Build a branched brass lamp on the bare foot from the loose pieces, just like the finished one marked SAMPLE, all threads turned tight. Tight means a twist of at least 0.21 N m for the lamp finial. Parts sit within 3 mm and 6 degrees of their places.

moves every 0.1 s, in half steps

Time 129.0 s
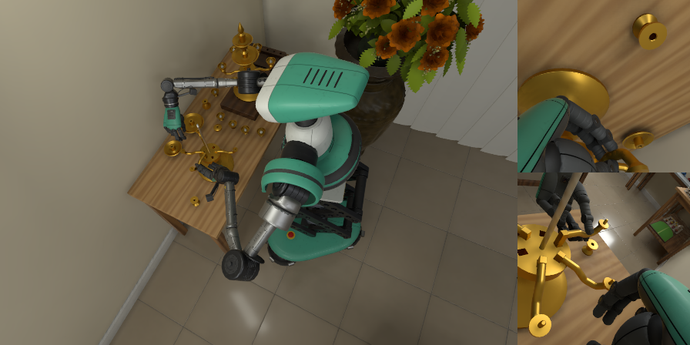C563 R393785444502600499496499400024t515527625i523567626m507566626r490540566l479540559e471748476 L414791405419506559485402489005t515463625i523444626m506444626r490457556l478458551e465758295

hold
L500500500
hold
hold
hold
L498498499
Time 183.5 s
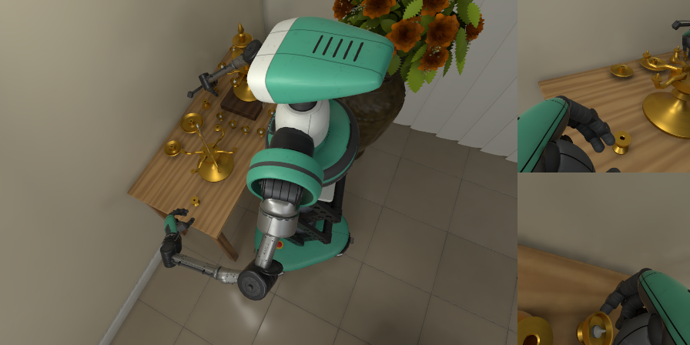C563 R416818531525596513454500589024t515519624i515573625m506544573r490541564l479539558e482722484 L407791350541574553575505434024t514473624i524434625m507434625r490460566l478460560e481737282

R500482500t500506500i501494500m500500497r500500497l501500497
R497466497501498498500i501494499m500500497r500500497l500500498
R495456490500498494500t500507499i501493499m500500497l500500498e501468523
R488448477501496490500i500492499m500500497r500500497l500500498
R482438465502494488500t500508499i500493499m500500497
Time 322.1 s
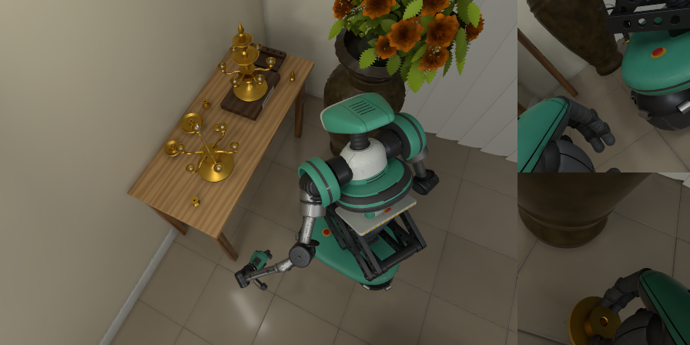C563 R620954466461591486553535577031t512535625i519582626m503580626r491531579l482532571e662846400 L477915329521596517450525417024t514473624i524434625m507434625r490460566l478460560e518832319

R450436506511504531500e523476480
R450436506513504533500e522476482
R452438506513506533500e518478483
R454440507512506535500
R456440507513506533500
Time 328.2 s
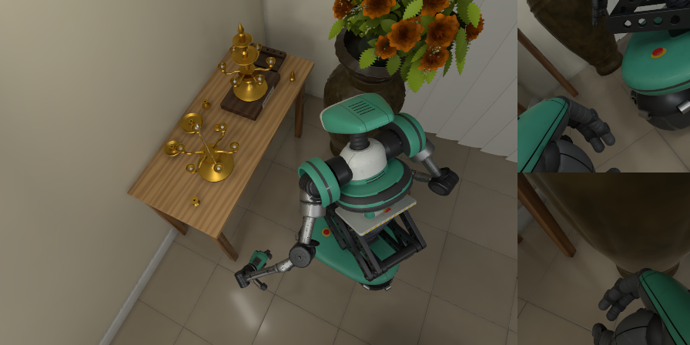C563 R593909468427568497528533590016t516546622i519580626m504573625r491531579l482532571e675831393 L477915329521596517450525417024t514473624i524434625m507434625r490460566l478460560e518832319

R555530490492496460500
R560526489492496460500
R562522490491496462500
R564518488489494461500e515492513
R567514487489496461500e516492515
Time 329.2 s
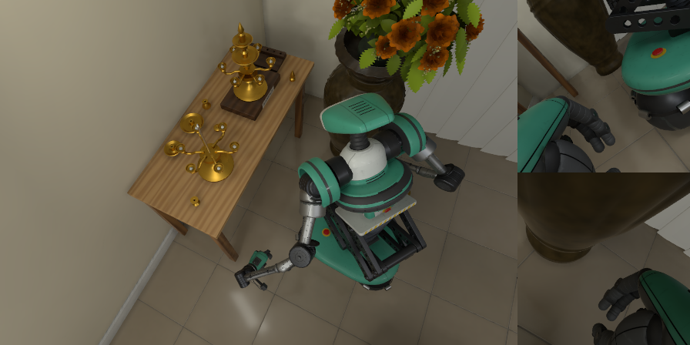C563 R626917462482596480542525587016t516546622i519580626m504573625r491531579l482532571e680827396 L477915329521596517450525417024t514473624i524434625m507434625r490460566l478460560e518832319

R536498492493500481500
R520498496495500488500
hold
hold
hold
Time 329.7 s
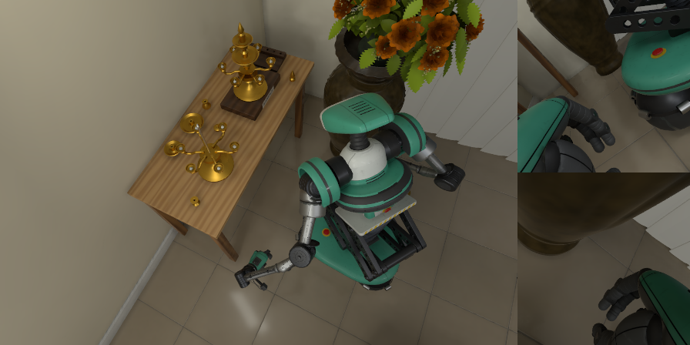C563 R630917461489597478543524587016t516546622i519580626m504573625r491531579l482532571e681827396 L477915329521596517450525417024t514473624i524434625m507434625r490460566l478460560e518832319

R516518495500506500500
R533538489498514499500e498498493
R549556484498522499500
R555562484498524499500
R561570479496526499500
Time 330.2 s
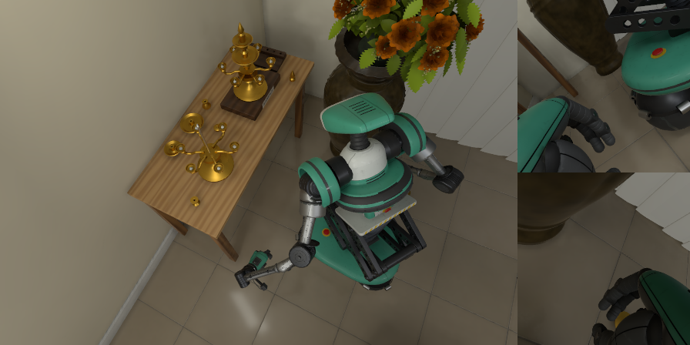C563 R640928458486597478556526579016t516546622i519580626m504573625r491531579l482532571e679827394 L477915329521596517450525417024t514473624i524434625m507434625r490460566l478460560e518832319

R563570480496528499500
R558564482498526499500
R549554484498522499500e489514503
R538542487498516499500
R530532492498512499500
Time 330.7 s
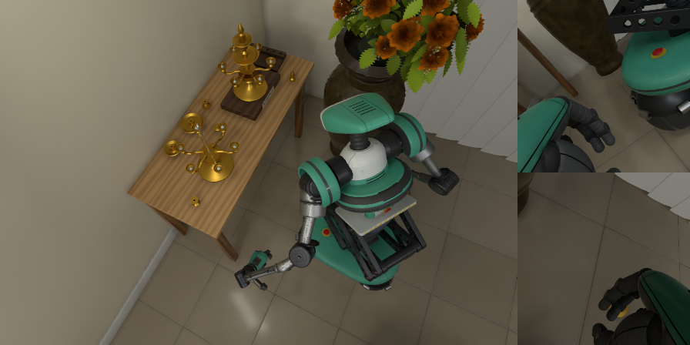C563 R652943454482596479570527566016t516546622i519580626m504573625r491531579l482532571e675831393 L477915329521596517450525417024t514473624i524434625m507434625r490460566l478460560e518832319

R516518495498508499500
R507506498
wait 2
R500500500
B500496497
B499487490
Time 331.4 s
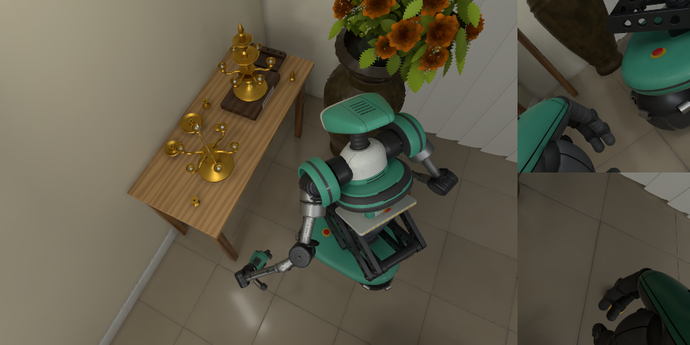C563 R654944454482596479571528564016t516546622i519580626m504573625r491531579l482532571e675832394 L477915329521596517450525417024t514473624i524434625m507434625r490460566l478460560e518832320

B498479483
B498479484
hold
B499497498
B500500498
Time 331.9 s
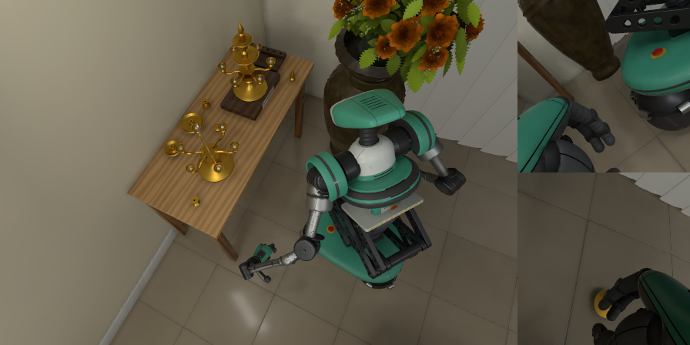C563 R664944455481596479574528562016t516546622i519580626m504573625r491531579l482532571e682832393 L482915337521596516447525419024t514473624i524434625m507434625r490460566l478460560e523832325

B500497497
B500495497
B499494497
B499495495
B499494494
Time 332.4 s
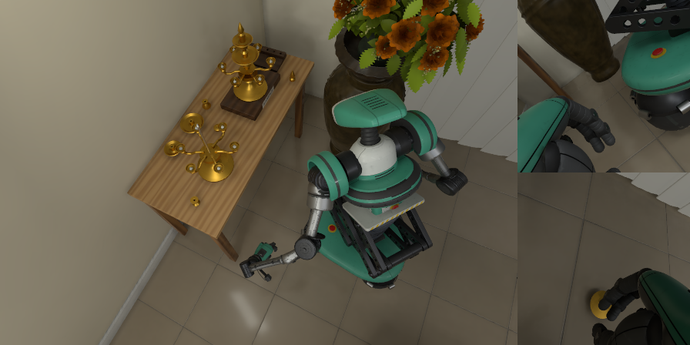C563 R667944455481596479574528561016t516546622i519580626m504573625r491531579l482532571e685832393 L483915339521596516446525420024t514473624i524434625m507434625r490460566l478460560e524832327

B500492494
B500491494
B499491492
B498490492
B499489492
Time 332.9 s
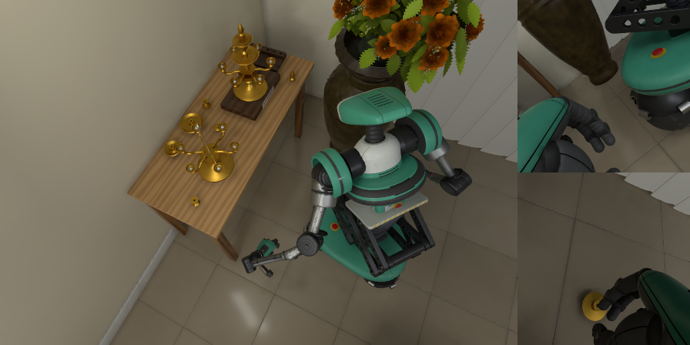C563 R673944454481596480576528559016t516546622i519580626m504573625r491531579l482532571e689832393 L487915343522596515444525421024t514473624i524434625m507434625r490460566l478460560e527832331

B499489491
B499489490
B499489491
B499488491
B499488491
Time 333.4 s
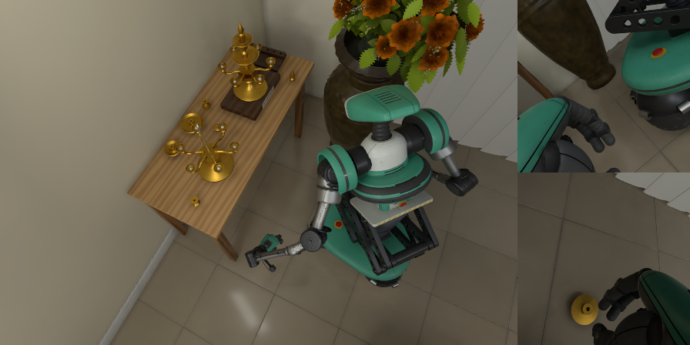C563 R681944454480596481578528556016t516546622i519580626m504573625r491531579l482532571e695832392 L491915349522596515441525423024t514473624i524434625m507434625r490460566l478460560e531832335

B499489491
B499489491
B499489491
B499489492
B499490492
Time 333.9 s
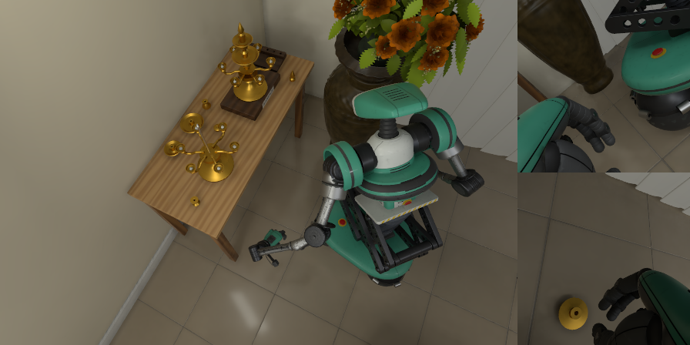C563 R689944454479596481580528554016t516546622i519580626m504573625r491531579l482532571e701832391 L496915355523596514439525425024t514473624i524434625m507434625r490460566l478460560e535832339

B499491492
B499492493
B499493494
B499493495
B500494495
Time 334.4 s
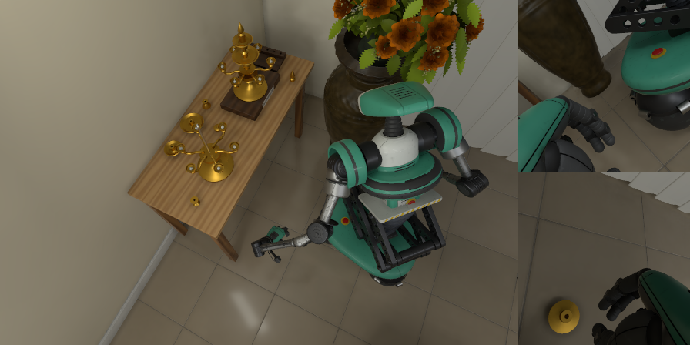C563 R694944453479596482581528552016t516546622i519580626m504573625r491531579l482532571e705832390 L499915359523596513437525426024t514473624i524434625m507434625r490460566l478460560e539832342

B500495496
B500496497
hold
B500499499
hold
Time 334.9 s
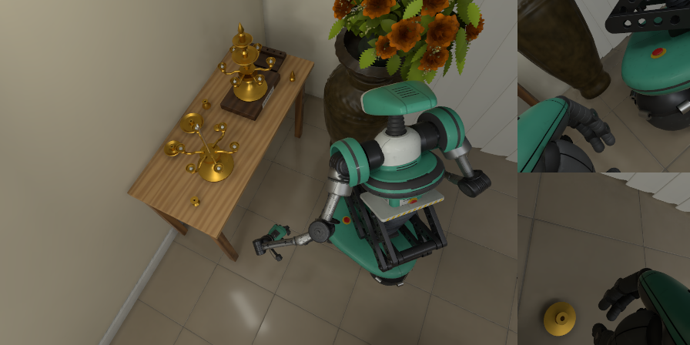C563 R697944453479596482581528551016t516546622i519580626m504573625r491531579l482532571e707832390 L501915360523596513436525427024t514473624i524434625m507434625r490460566l478460560e540832344

hold
B500499499
B500498498
B500497498
B499497498
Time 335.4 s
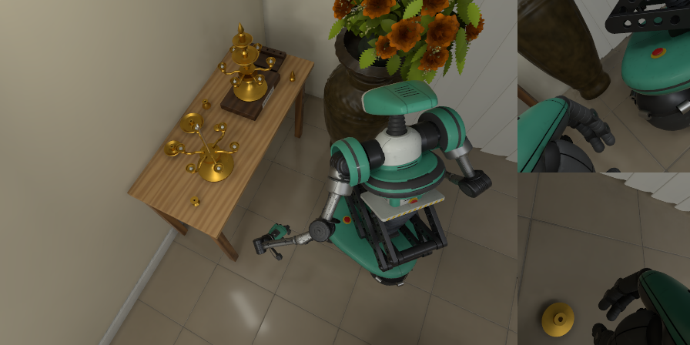C563 R698944453479596482582528551016t516546622i519580626m504573625r491531579l482532571e708832390 L502915361523596513436525427024t514473624i524434625m507434625r490460566l478460560e540832344

B499497498
B500496497
B500495496
B500495496
B499495496
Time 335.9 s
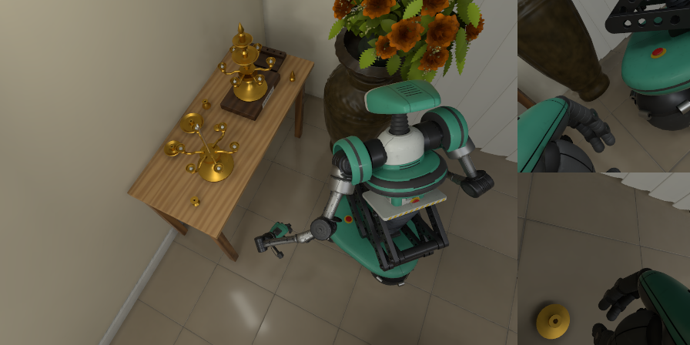C563 R701944453478596482582528550016t516546622i519580626m504573625r491531579l482532571e710832390 L503915363523596513435525428024t514473624i524434625m507434625r490460566l478460560e542832346

B499495496
B499494495
B500494495
B500494495
B500495496
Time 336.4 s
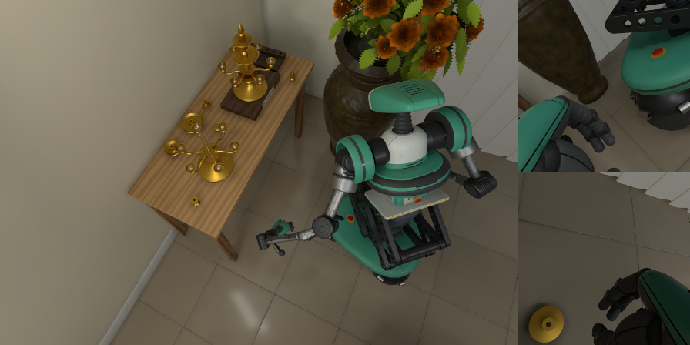C563 R705944452478596483583528549016t516546622i519580626m504573625r491531579l482532571e713832389 L506915366524596512434525429024t514473624i524434625m507434625r490460566l478460560e544832348

B499495496
B499495496
B499494496
B500495496
B500495496
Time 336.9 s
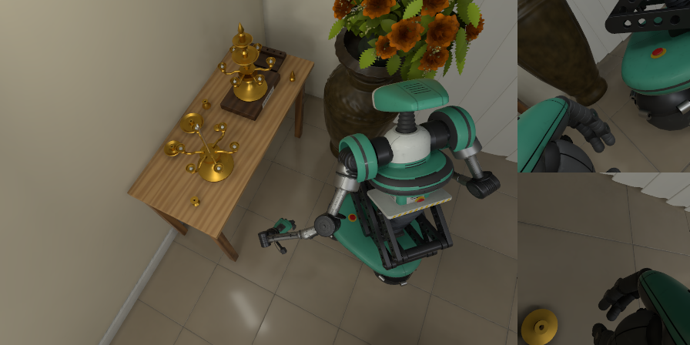C563 R708944452478596483584528547016t516546622i519580626m504573625r491531579l482532571e715832388 L508915368524596512433525430024t514473624i524434625m507434625r490460566l478460560e546832350

B500496496
B500496497
B500497498
B500498498
B499498498
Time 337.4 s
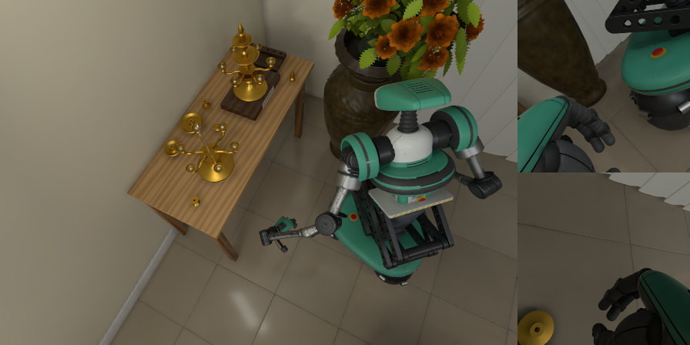C563 R711944451478596483584528547016t516546622i519580626m504573625r491531579l482532571e717832388 L510915370524596512433525431024t514473624i524434625m507434625r490460566l478460560e548832351

hold
hold
hold
Rt499499501i501500500m500502500
Rt500488502i502500499m500507500
